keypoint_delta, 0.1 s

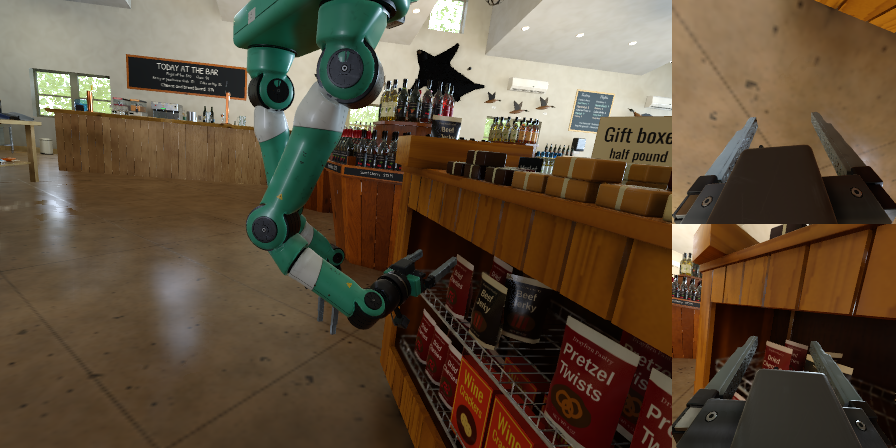R 250 241 802, 69 -25 68, 69 -8 -72, 78. L 19 594 1113, 0 100 0, 49 0 -87, 80. Base. Camera 896, 2 22 98, 100 -9 0

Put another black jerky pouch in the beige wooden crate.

R510505460502529504504533506 L500500500500500500500500500 B500500500
